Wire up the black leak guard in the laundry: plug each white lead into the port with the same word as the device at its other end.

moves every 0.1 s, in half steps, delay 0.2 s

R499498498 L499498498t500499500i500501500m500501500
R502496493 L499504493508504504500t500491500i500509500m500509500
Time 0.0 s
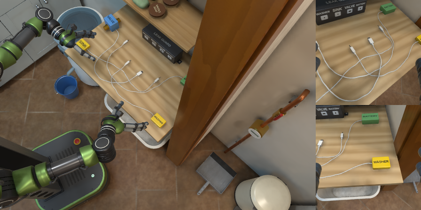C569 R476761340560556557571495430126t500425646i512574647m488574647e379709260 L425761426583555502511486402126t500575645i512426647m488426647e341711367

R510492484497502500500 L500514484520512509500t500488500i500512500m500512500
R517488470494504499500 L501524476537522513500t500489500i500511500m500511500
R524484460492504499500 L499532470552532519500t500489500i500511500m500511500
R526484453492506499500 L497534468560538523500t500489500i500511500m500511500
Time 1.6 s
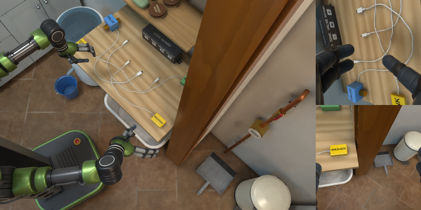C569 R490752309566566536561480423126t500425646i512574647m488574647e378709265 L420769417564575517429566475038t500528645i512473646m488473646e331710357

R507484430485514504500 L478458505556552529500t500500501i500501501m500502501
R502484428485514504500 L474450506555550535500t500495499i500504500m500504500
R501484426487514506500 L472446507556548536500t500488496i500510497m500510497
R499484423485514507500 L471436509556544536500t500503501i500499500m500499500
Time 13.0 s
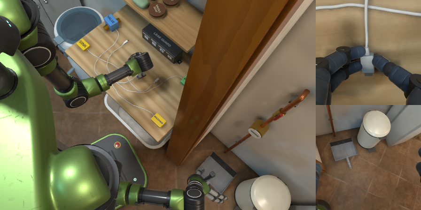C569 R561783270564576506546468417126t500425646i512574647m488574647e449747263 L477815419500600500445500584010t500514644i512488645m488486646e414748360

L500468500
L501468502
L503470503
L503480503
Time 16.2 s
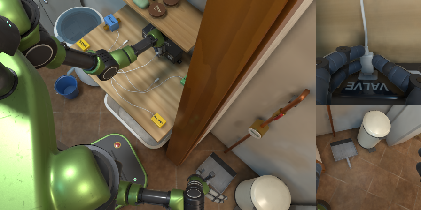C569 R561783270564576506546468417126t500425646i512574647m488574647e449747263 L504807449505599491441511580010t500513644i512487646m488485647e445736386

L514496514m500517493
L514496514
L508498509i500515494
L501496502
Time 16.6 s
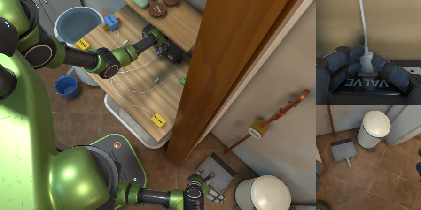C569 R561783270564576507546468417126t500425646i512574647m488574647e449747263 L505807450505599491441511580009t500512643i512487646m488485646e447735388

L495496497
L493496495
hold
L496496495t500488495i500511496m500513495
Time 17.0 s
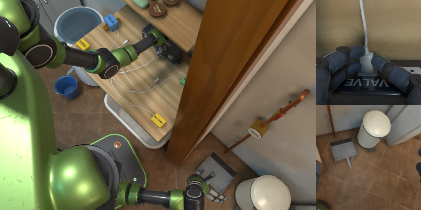C569 R562783270564577506546468417126t500425646i512574647m488574647e449747263 L505807450506599491441511580009t500512643i512487646m488485646e447735388

Li500510496
Lt500487495i500511496
Lt500486494
L497498497t500492496i500506497m500509496
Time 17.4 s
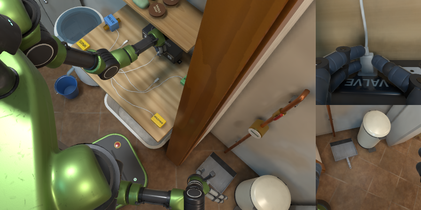C569 R562783270564576506546468417126t500425646i512574647m488574647e449747263 L505807450506599491441511580010t500513644i512487646m488485646e446736387

L499498498t500502500i500497500m500500499
Lt500510502i500491501m500494500
L496496495t500511502i500490501m500493500
L483488483i500491501m500493501
L465480467500498500500t500504500i500496500m500497500
L439482455500488500500t500501500i500499500m500499500
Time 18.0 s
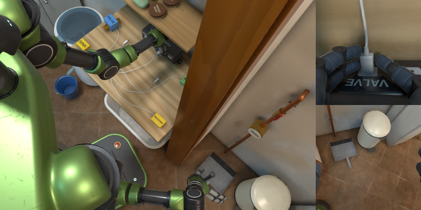C569 R561783270564576506546468417126t500425646i512574647m488574647e449747263 L505807450506599491441511580023t500520645i512481646m488480646e446735387

L421488451501474502500
L409496459503462503500
L404498468502456506500
L403500477504454507500
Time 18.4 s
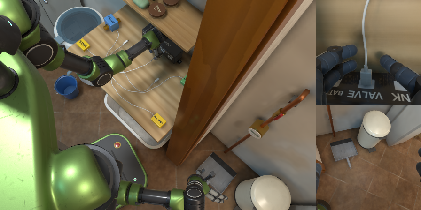C569 R561783270564577506546468417126t500425646i512574647m488574647e449747263 L496804444506599492436510576030t500524645i512477647m488477647e437741380

L401500481504454507500
L401500481502456506500
L401500481502456506500
L401504481502456506500
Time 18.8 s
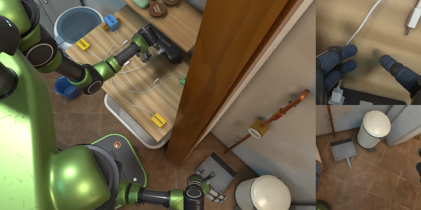C569 R561783270564576506546468417126t500425646i512574647m488574647e449747263 L479804439505600496417506556030t500524645i512477647m488477647e427745373

L404508481504456507500
L413514483502458506500
L427514488502464506500
L454512491501478504500
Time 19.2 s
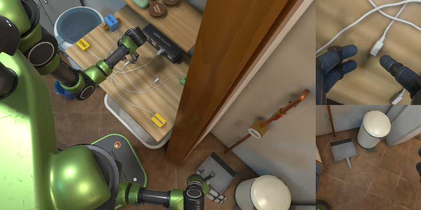C569 R561783270564576506546468417126t500425646i512574647m488574647e449747263 L462805436503600499405503532030t500524645i512477647m488477647e419747367

L478504495
hold
hold
L499500498500500500500
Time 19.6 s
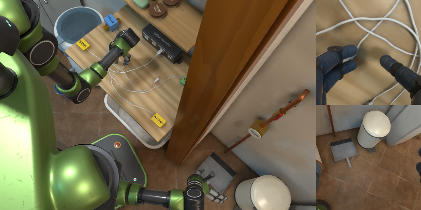C569 R561783270564576506546468417126t500425646i512574647m488574647e449747263 L453807434500600500401500516030t500524645i512477647m488477647e416748364

L500500500500502500500t500496500i500503500m500503500
L504498502500514500500t500495499i500504499m500504499
L510498502500530500500t500497500i500503500m500503500
L514498501500542500500t500494498i500505499m500505499
L514500501500546500500t500501500i500499500m500499500
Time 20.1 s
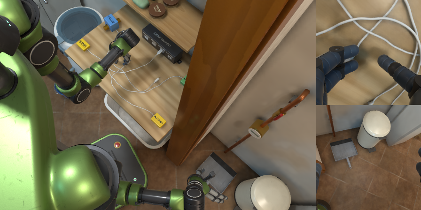C569 R561783270564576506546468417126t500425646i512574647m488574647e449747263 L453807434500600500402500520024t500521645i512480646m488480646e416748364

L514498501502546499500t500501501i500500501m500499501
L514498501502544499500i500499501
L514498501500544500500
L514500501500544500500
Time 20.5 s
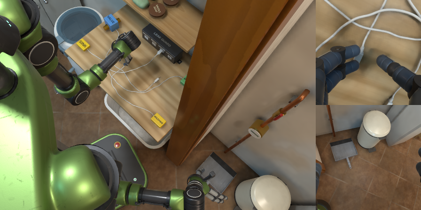C569 R561783270564576506546468417126t500425646i512574647m488574647e449747263 L456807435500600500411500546023t500520645i512481647m488480647e414748363

L517500502500546500500
L514500501502544499500
L508498501502530499500
L503498500
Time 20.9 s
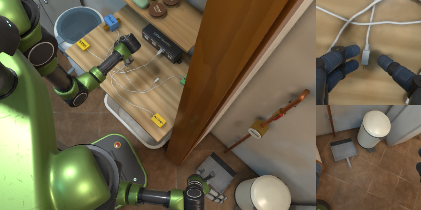C569 R561783270564576506546468417126t500425646i512574647m488574647e449747263 L459807435500600500427500569023t500520646i512481647m488480647e413748361

hold
hold
hold
L501516502
L503530503
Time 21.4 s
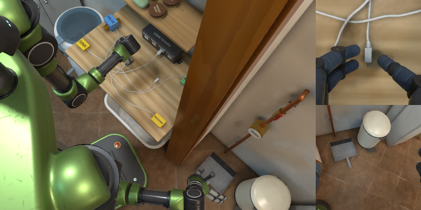C569 R561783270564576506546468417126t500425646i512574647m488574647e449747263 L460807435500600500434500575023t500520646i512481647m488480647e412748359

L503536503
L501530502
L500522500
L500516500
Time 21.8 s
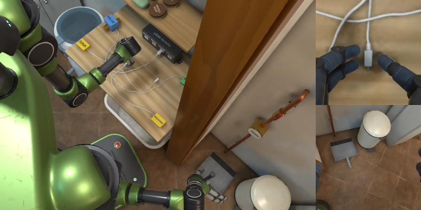C569 R561783270564576506546468417126t500425646i512574647m488574647e449747263 L460812436500600500434500575023t500520646i512481647m488480647e413748360

hold
L499504498
hold
hold
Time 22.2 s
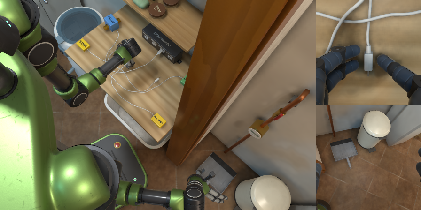C569 R561783270564576506546468417126t500425646i512574647m488574647e449747263 L460814436500600500434500575023t500520646i512481647m488480647e413748361

Lt500494500i500506500m500506500
hold
Li500506500m500506500
Lt500494500i500506500m500506500
Lt500494500i500506500m500506500
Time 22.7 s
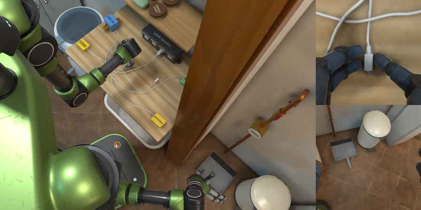C569 R561783270564576506546468417126t500425646i512574647m488574647e449747263 L460814436500600500434500575015t500516646i512485647m488484647e413748361

Lt500494500i500506500m500506500
Lt500495498i500504498m500504498
L499504498t500487493i500510495m500510495
Lt500479489i500516492m500515492
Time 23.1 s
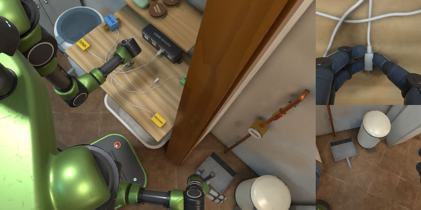C569 R561783270564576506546468417126t500425646i512574647m488574647e449747263 L460814436500600501434500575009t500514647i512488648m488489648e413748361

Lt500477488i500518492m500517492
L499498498t500479489
L499490498
L499480498
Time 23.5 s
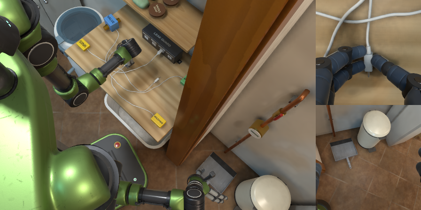C569 R561783270564577506546468417126t500425646i512574647m488574647e449747263 L460815436500600500434500575005t500512645i512489646m488490646e413748361

L498470501t500485494i500514494m500512495
L500468503t500486494i500513494
L503468503
L503474503
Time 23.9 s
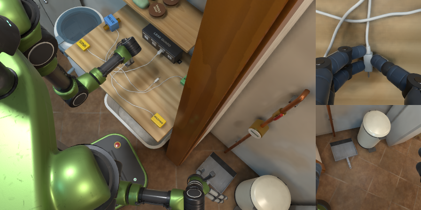C569 R561783270564576506546468417126t500425646i512574647m488574647e449747263 L460811436500600500434500575006t500512645i512489647m488490646e413748360

hold
hold
hold
hold
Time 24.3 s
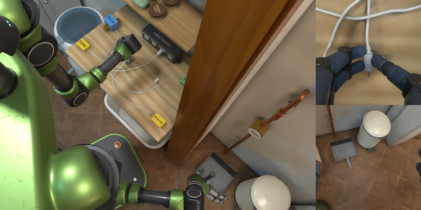C569 R561783270564576506546468417126t500425646i512574647m488574647e449747263 L461807437500600500434500575006t500512645i512489647m488490646e413748361

L516488531498502501500
L530480564
L544480594498504501500
L547492601
L551500596500504500500
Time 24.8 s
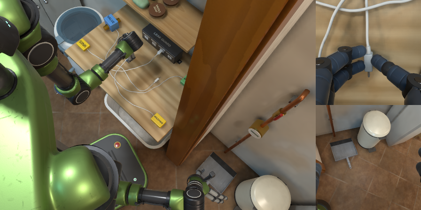C569 R561783270564576506546468417126t500425646i512574647m488574647e449747263 L463806441500600500435500576006t500512645i512489647m488490646e417747365

L549504584t500484492i500515493m500513494
L544504565500502500500t500482491i500517492m500515493
L538504549500502500500t500480490i500518491m500517492
L532504536
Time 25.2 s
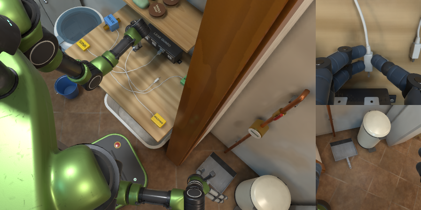C569 R562783270564577506546468417126t500425646i512574647m488574647e449747263 L472806458499600499436500577006t500512645i512489647m488490646e429743379

L526504525t500482492i500517493m500515493
L516502516t500486494i500513494m500512495
hold
L500498500
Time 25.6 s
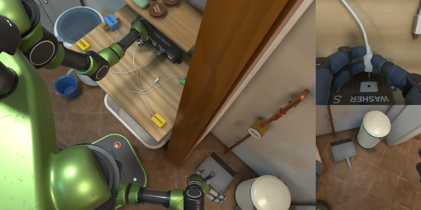C569 R561783270564576506546468417126t500425646i512574647m488574647e449747263 L478807466499600498437501578005t500512645i512489646m488490646e435739388

Lt500486494i500514494
hold
hold
hold
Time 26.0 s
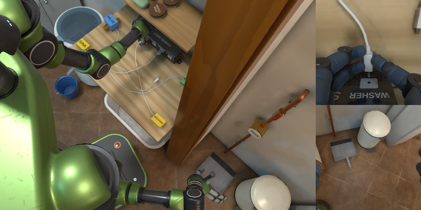C569 R561783270564576506546468417126t500425646i512574647m488574647e449747263 L479807467499600499437500578006t500512645i512489646m488490646e436739389

hold
L500498500
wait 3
L503498500502502499500
L507500505
L508500506
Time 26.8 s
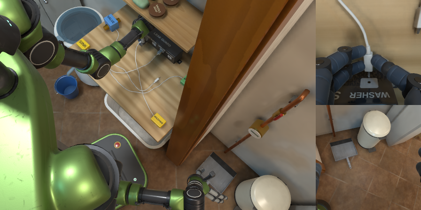C569 R561783270564576506546468417126t500425646i512574647m488574647e449747263 L480807467499600499437500578006t500512645i512489646m488490646e436739389

L508498509500502500500
L508496509
L508498509
L509498508
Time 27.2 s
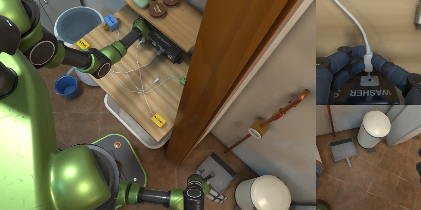C569 R561783270564576506546468417126t500425646i512574647m488574647e449747263 L481807468499600499438500578006t500512645i512489646m488490646e437738390

L510498509
L513498513i500515493m500513494
L514498514t500483492i500517492m500514493
L516498516t500481491i500519491m500516492
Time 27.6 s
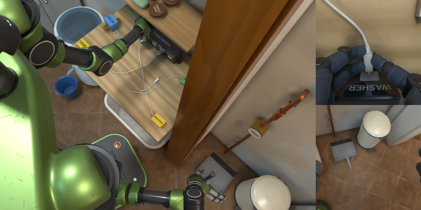C569 R561783270564576506546468417126t500425646i512574647m488574647e449747263 L482807470499600499438500579006t500512645i512488647m488490646e439736392

L516496516m500517492
hold
hold
L501496502
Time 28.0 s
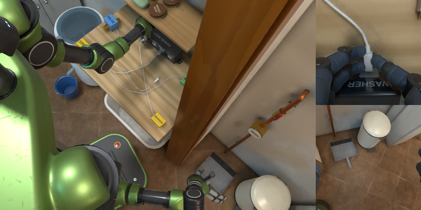C569 R561783270564576507546468417126t500425646i512574647m488574647e449747263 L484807471498600498438500578005t500512645i512488647m488490646e441735394

L496496495
L495496494
hold
Lt500483492i500517492m500514493
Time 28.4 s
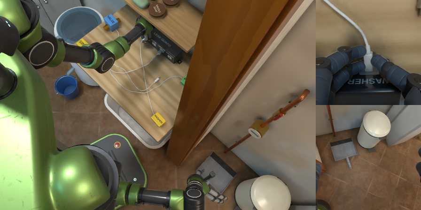C569 R561783270564576506546468417126t500425646i512574647m488574647e449747263 L484807472499600499438500579005t500512645i512489646m488490646e441735394

Lt500487494i500514494m500511495
Lt500486494i500515494m500512495
Lt500488495i500512495m500510496
L499498498t500496499i500504499m500503499
Lt500501500i500499500m500499500
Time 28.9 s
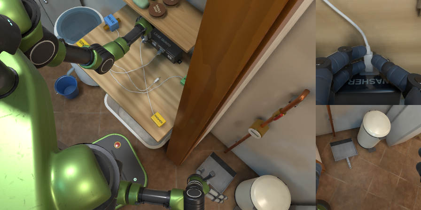C569 R561783270564576506546468417126t500425646i512574647m488574647e449747263 L484807472499600499438500579006t500512645i512489646m488490646e440735393

Lt500502500i500498500m500498500
L496496495t500503500i500497500m500497500
L482488481t500504500i500496500m500496500
L468480462t500506500i500494500m500493500
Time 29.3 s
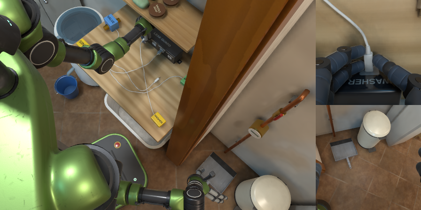C569 R561783270564576506546468417126t500425646i512574647m488574647e449747263 L484807471499600499438500579009t500514645i512487647m488488647e440735393

L468482427t500504500
L484488399500498500500
L511496379t500501500
L536498374500496500500
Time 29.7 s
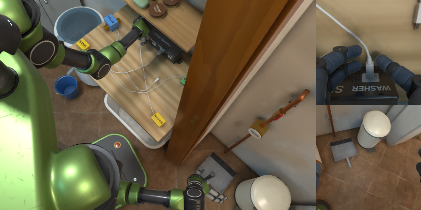C569 R561783270564576506546468417126t500425646i512574647m488574647e449747263 L480805466499600499438500579020t500520645i512482647m488482647e435739387

L551500374
L556500376500496500500
L556500376
L554500377499496498500
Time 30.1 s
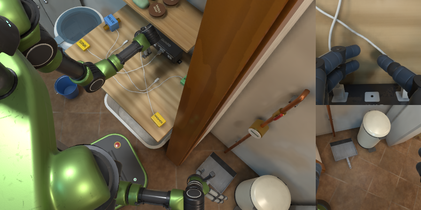C569 R561783270564576506546468417126t500425646i512574647m488574647e449747263 L485804444499600500437500578023t500520645i512481647m488481647e430744375

L551504383
L548508392499496498500
L541514409
L534516428
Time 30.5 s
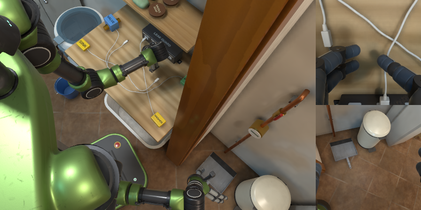C569 R561783270564576506546468417126t500425646i512574647m488574647e449747263 L494804423500600500435500576023t500521645i512481647m488481647e430745368

L520510455
L509504480
hold
hold
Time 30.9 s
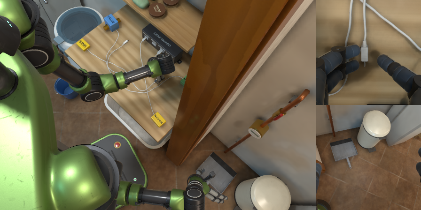C569 R562783270564577506546468417126t500425646i512574647m488574647e449747263 L501807409500600500434500575023t500521645i512481647m488481647e432745365

hold
hold
L501514502500498500500
L504530505
L504536505
